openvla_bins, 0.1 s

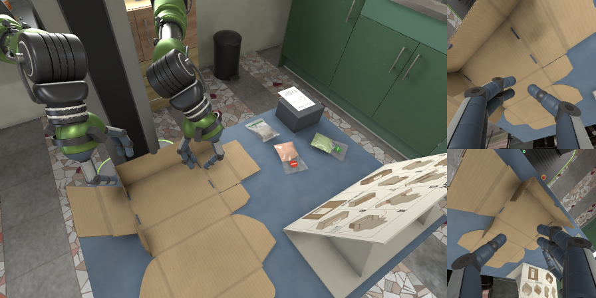R -228 34 549, 23 51 83, 20 -86 48, 49, tips 0 -34 146, 12 33 146, -12 33 147. L -60 34 647, -12 74 66, 97 22 -8, 19, tips 0 19 145, 12 -18 146, -12 -18 146. Base. Camera 640, 3 -64 -77

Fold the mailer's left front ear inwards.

133 129 134 119 110 116 100 128 128 128 128 128 128 128 128 128 130 117 134 125 108 111 41 128 128 128 128 128 128 128 128 128 128 128 128
